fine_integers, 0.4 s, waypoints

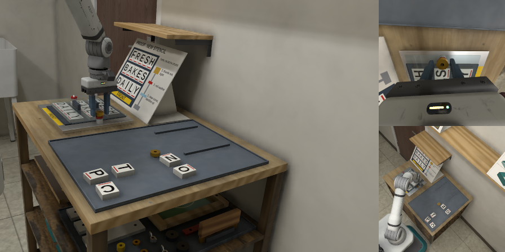R 538 282 55, 0 0 -100, -100 -7 0, 40. Base. Camera 72 -747 434, 61 71 -35, 78 -62 9
53792,28248,5550,-22952,21438,-79,4008,0,0,0

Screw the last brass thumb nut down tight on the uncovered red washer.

54017,25779,8156,-23701,20628,-77,4008,0,1,0
